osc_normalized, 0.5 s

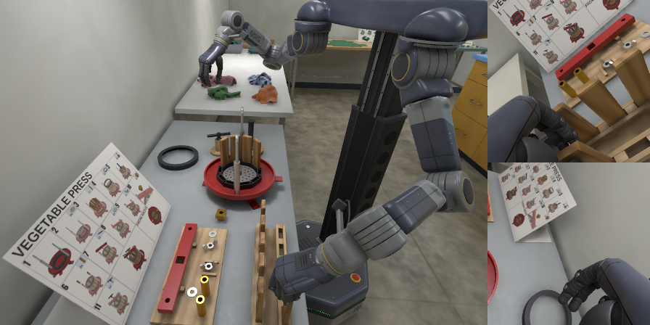R 397 -379 361, 0 0 -100, 97 26 0, 27, tips 15 26 125, 24 68 126, 6 68 125, -10 41 66, -21 39 60. L 522 367 138, 0 0 -100, -85 52 0, 7, tips 15 -34 124, 24 -56 126, 7 -57 125, -10 -40 64, -21 -39 58. Base. Camera 755 598 666, -38 -74 -55, -89 45 1

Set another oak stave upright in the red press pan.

[0.000, 0.000, 0.000, 0.000, 0.000, 0.000, 0.43, 0.000, 0.000, 0.000, 0.000, 0.000, 0.000, 0.000, 0.000, 0.000, 0.000, 0.000, 0.000, 0.000, 0.000, 0.000, -0.014, -0.041, 0.444, 0.000, 0.000, 0.000, 1.00, 0.001, -0.007, -0.004, 0.001, 0.014, -0.005, 0.001, 0.008, -0.006, 0.001, 0.000, -0.025, -0.002, -0.001, -0.018, 0.000, 0.000, 0.000]
